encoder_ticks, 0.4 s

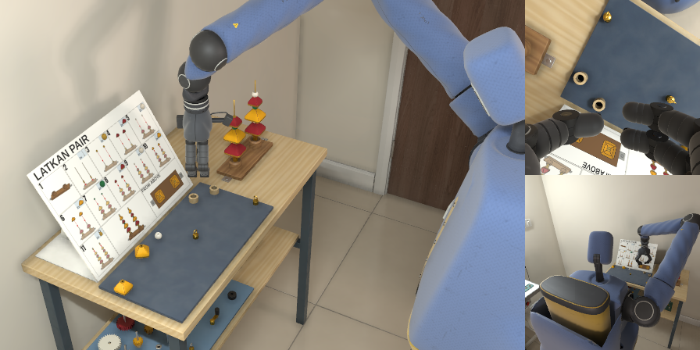R joints 127 15 -124 97 -63 33 53, 779 -19 900, 0 0 -100, -44 90 0, 18, tips 0 -21 159, 15 19 161, -15 20 160. Torso joints 464. Base. Camera -3 1176 1945, 36 -71 -60, -89 -46 1
3498,2222,640,3154,1326,2421,2648,18,0,-21,159,15,19,161,-15,20,160,464,0,0,2048

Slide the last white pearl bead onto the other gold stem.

3443,2135,641,3091,1365,2405,2605,17,0,-21,159,15,19,160,-15,20,160,465,0,0,2048
